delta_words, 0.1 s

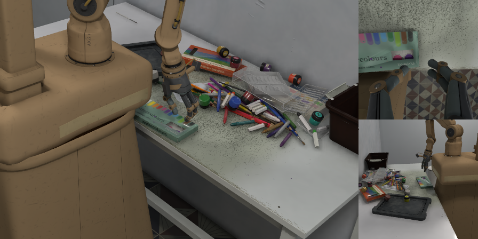R 68 793 1226, 22 97 5, 75 -14 -64, 32, tips 0 -24 122, 10 22 123, -10 22 123. Camera 876, 4 55 83, 100 -8 0

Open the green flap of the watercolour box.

R away 1 tipaway 0 open 1t500500500i500500500m500500500
